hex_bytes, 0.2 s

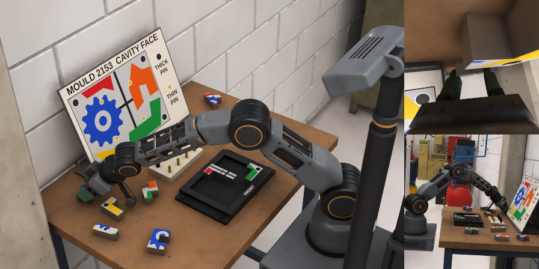R -343 1131 1213, -69 70 17, -25 0 -97, 46. Base. Camera 1165, -1 62 79, 100 2 0

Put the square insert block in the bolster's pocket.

800800800800800800A89800800800
